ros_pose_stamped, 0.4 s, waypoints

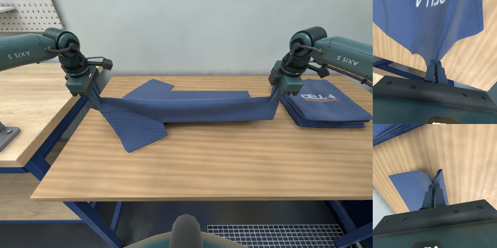R 618 -305 951, 22 0 -98, -98 0 -22, 5. L 618 313 948, 21 -1 -98, -98 0 -21, 4. Base. Head 0 42. Camera 113 0 1291, 74 0 -67, 0 -100 0
right_pose: {position: {x: 0.6185, y: -0.3048, z: 0.9509}, orientation: {x: -0.702, y: 0.703, z: -0.079, w: 0.079}}
right_gripper: {position: 0.0046}
left_pose: {position: {x: 0.6179, y: 0.3128, z: 0.9481}, orientation: {x: -0.702, y: 0.705, z: -0.077, w: 0.072}}
left_gripper: {position: 0.0039}
base: {forward: 0.0000, left: 0.0000, turn_left: 0.000}
head: {pan: -0.001, tilt: 0.735}

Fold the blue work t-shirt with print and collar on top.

right_pose: {position: {x: 0.6385, y: -0.3048, z: 0.9909}, orientation: {x: -0.702, y: 0.703, z: -0.083, w: 0.083}}
right_gripper: {position: 0.0042}
left_pose: {position: {x: 0.6379, y: 0.3128, z: 0.9881}, orientation: {x: -0.697, y: 0.701, z: -0.108, w: 0.109}}
left_gripper: {position: 0.0021}
base: {forward: -0.0005, left: -0.0001, turn_left: 0.000}
